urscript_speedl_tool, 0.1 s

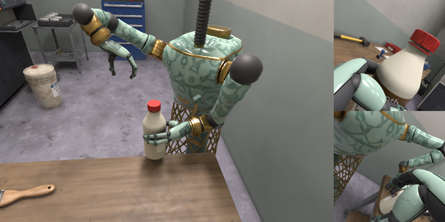R -135 291 601, 0 100 0, 98 0 -19, 52, tips 13 7 104, 20 72 105, 5 72 105. L -25 413 463, -90 23 37, 38 1 92, 61, tips 11 -7 104, 17 -82 106, 3 -78 106. Camera 542, 3 59 81, 100 -4 0

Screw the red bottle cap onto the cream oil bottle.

speedl(in_tool([0.000, 0.000, 0.000, 0.00, 0.00, 0.00]), a=5) # right
rq_move(90) # right
set_thumb([0.000, 0.000, 0.000]) # right
set_index([0.000, 0.000, 0.000]) # right
set_middle([0.000, 0.000, 0.000]) # right
speedl(in_tool([-0.040, -0.117, -0.161, 0.26, 0.01, -0.03]), a=5) # left
rq_move(110) # left
set_thumb([0.000, 0.000, 0.000]) # left
set_index([0.000, 0.000, 0.000]) # left
set_middle([0.000, 0.000, 0.000]) # left
